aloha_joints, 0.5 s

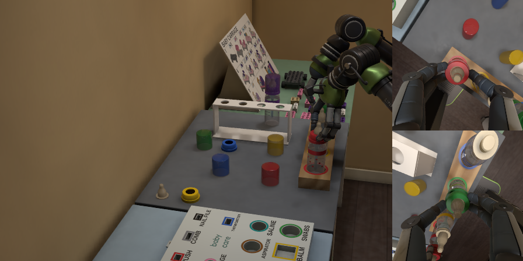R joints -11 -13 138 11 -87 165, 388 -140 152, -1 -1 -100, -87 -49 2, 36, tips 0 -28 145, 12 26 146, -12 26 146. L joints -35 -13 136 2 -82 151, 382 54 150, 23 18 -96, 53 -85 -4, 36, tips 0 27 145, 12 -26 147, -12 -26 146. Torso joints 644. Base. Camera 285 1401 831, 28 -85 -45, -96 -29 -5
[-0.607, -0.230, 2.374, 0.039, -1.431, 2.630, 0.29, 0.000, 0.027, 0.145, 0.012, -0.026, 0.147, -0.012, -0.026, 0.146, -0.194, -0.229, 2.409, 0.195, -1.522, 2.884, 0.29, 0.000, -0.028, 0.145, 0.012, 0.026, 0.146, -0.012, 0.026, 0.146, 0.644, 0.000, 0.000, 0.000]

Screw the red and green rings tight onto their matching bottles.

[-0.300, -0.180, 2.322, 0.720, -1.847, 1.682, 0.17, 0.000, 0.016, 0.143, 0.012, -0.017, 0.145, -0.012, -0.016, 0.143, -0.054, -0.117, 2.312, 0.701, -1.898, 2.152, 0.17, 0.000, -0.018, 0.143, 0.012, 0.019, 0.145, -0.012, 0.016, 0.143, 0.643, 0.000, 0.000, 0.000]
